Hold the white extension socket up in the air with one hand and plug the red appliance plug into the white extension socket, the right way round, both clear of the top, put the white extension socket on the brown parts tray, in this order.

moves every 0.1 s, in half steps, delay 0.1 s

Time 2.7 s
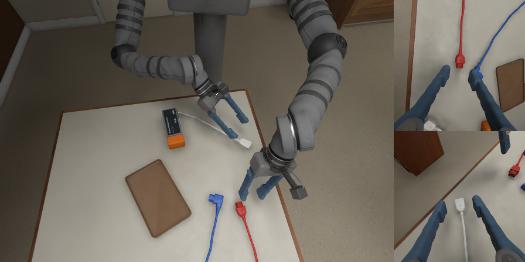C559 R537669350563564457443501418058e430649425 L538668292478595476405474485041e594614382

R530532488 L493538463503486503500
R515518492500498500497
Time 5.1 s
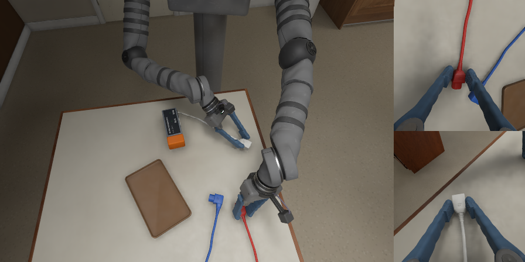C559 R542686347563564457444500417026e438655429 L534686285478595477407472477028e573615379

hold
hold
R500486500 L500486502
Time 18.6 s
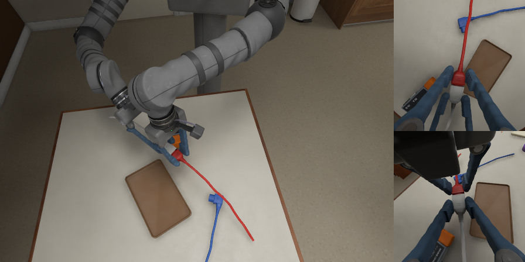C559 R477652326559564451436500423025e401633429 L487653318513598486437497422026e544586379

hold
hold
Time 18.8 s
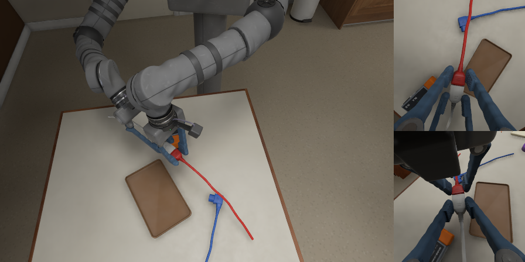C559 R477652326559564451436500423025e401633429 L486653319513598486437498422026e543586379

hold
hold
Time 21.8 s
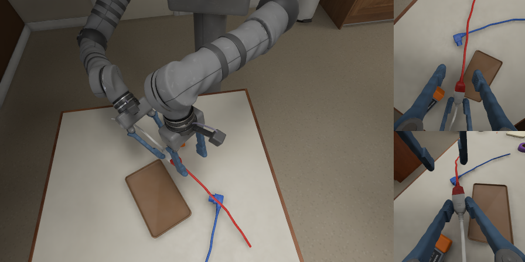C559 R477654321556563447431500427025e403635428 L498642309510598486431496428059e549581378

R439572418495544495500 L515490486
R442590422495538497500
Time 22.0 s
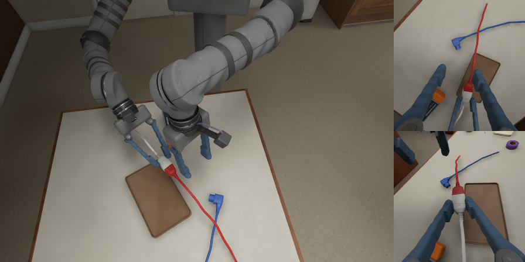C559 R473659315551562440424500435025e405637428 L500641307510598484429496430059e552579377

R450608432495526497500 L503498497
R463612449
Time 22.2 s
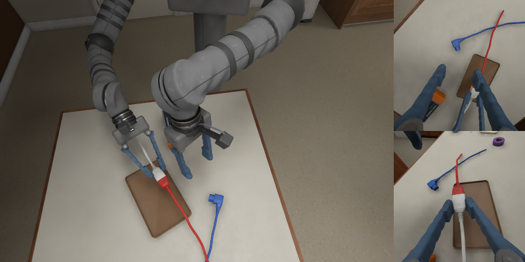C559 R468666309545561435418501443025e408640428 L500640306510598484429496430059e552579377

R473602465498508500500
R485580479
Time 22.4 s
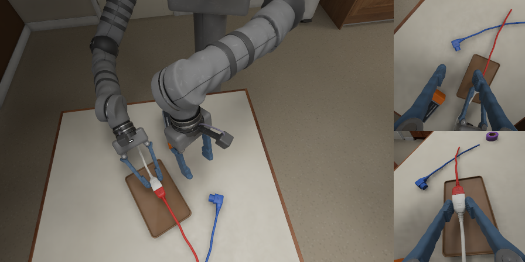C559 R465675305544560433416501446025e412642428 L501640306510598484429496430059e552579377

R491560488
R497538495
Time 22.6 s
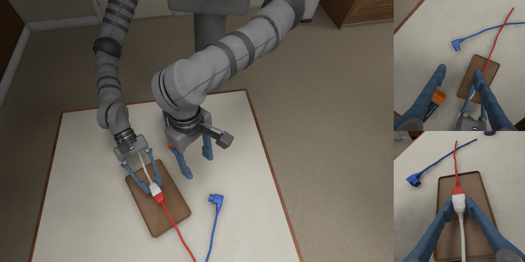C559 R464681303543560432415500447025e414644428 L501640306510598484429496430059e552579377

R498522499
hold
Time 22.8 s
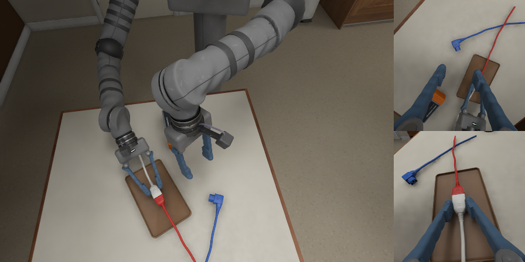C559 R464684303542560432415500447025e416645428 L501640306510598484429496430059e552579377

hold
hold
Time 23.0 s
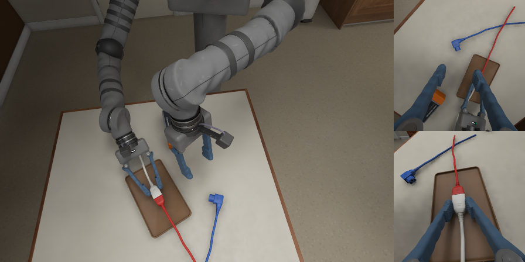C559 R464685303542560432415500447025e416645428 L501640306510598484429496430059e552579377

hold
R500500500500500500524
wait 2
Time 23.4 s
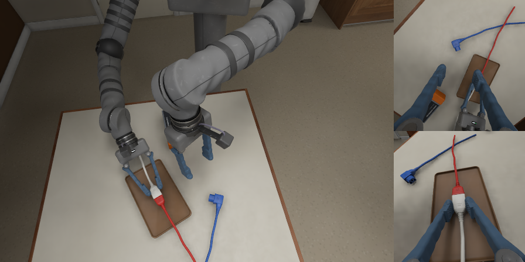C559 R464685303542560432415500447025e416645428 L501640306510598484429496430059e552579377

hold
hold
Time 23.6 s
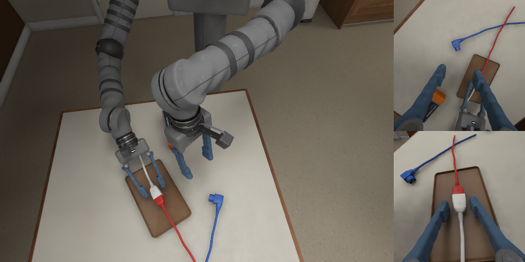C559 R464685303542560432415500447050e416645428 L501640306510598484429496430059e552579377

hold
R500490500
R500474500
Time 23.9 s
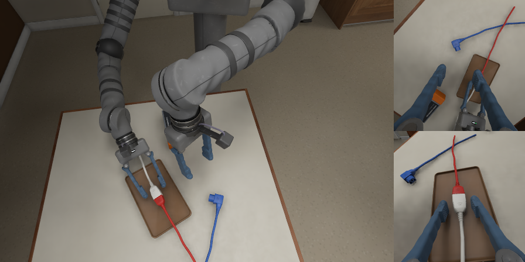C559 R464685303542560432415500447050e416645428 L501640306510598484429496430059e552579377

R496448507500500500511e482490502
R486422520e466486511
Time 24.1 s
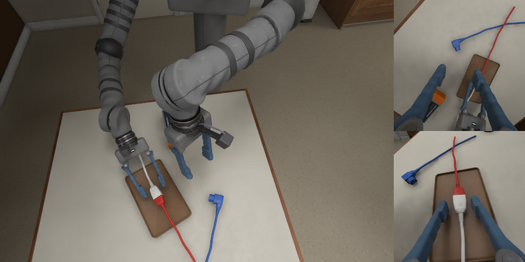C559 R464683303542560432415500447050e416645428 L501640306510598484429496430059e552579377

R476406537500500500525
R469404551
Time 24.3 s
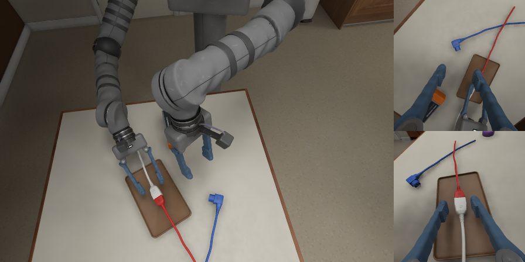C559 R463677305542560432415500447050e414644429 L501640306510598484429496430059e552579377

R468418553500498500527
R474438545
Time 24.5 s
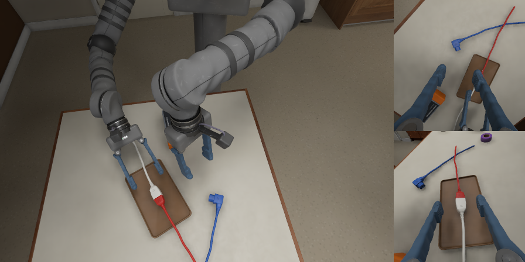C559 R460669309542560432415500448080e409643431 L501640306510598484429496430059e552579377

R483460531
R490478519
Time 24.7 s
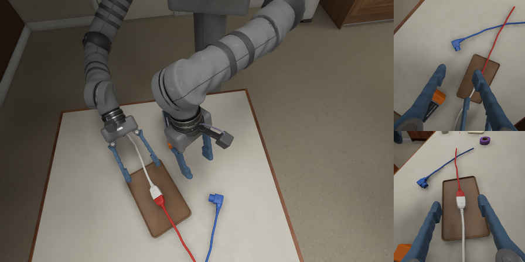C559 R458664312542560432415500447080e404641433 L501640306510598484429496430059e552579377

hold
R499498502
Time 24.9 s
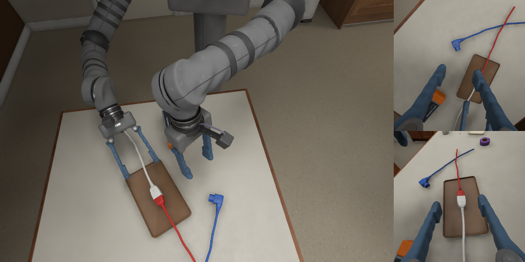C559 R457662314542560432415500447080e402641434 L501640306510598484429496430059e552579377

R500500500
hold
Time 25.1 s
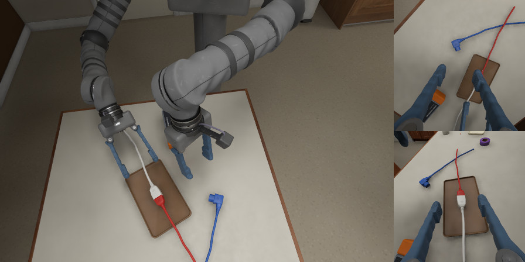C559 R457662314542560432415500447080e402640435 L501640306510598484429496430059e552579377

hold
hold
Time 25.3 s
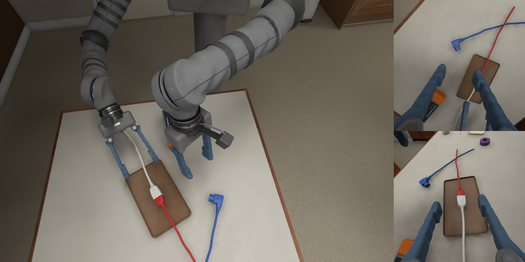C559 R457662314543560432415500447080e402640435 L501640306510598484429496430059e552579377

hold
hold
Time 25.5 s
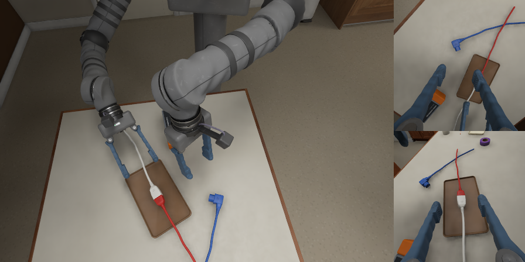C559 R457662314543560432415500447080e402640435 L501640306510598484429496430059e552579377

hold
hold
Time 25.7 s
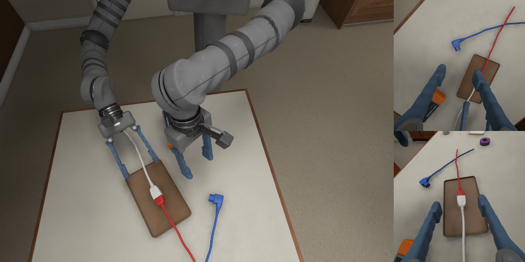C559 R457662314543560432415500447080e402640435 L501640306510598484429496430059e552579377

done
